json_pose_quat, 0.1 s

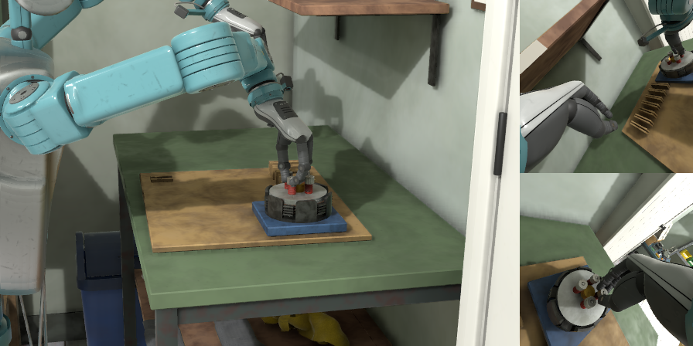R 549 -309 104, 0 0 -100, 20 -98 0, 6, tips 9 36 124, 24 54 125, 7 59 126. L 623 25 235, 13 -12 -98, -73 66 -17, 1, tips 16 -35 124, 16 -59 125, 7 -43 74. Base. Camera -153 -1614 561, 42 86 -29, 90 -44 1
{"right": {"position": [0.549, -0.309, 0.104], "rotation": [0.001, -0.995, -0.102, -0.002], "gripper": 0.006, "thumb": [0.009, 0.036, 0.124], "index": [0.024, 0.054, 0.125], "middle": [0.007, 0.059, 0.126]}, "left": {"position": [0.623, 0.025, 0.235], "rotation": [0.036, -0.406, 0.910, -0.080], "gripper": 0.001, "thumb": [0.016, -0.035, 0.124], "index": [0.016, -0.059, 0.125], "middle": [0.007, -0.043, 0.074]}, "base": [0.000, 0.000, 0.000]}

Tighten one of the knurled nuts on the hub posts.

{"right": {"position": [0.548, -0.309, 0.104], "rotation": [0.002, -0.995, -0.103, -0.002], "gripper": 0.000, "thumb": [0.022, 0.058, 0.116], "index": [0.021, 0.044, 0.121], "middle": [0.006, 0.047, 0.120]}, "left": {"position": [0.623, 0.025, 0.236], "thumb": [0.016, -0.034, 0.124]}}
